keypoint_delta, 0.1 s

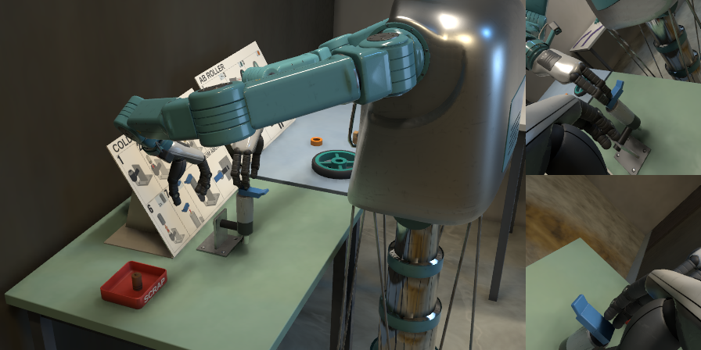R -37 699 1403, 0 100 0, -41 0 -91, 35, tips 15 23 124, 22 73 126, 5 73 127. L -160 678 1288, 0 100 0, -69 0 -72, 51, tips 15 -14 124, 21 -80 125, 4 -80 125. Base. Camera 886, 0 44 90, 100 1 0

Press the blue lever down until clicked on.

R496500485503500504497500496t500500500i500500500m499499499 L500501500497499496503499502t500500500i500500501m500501500 B500500500
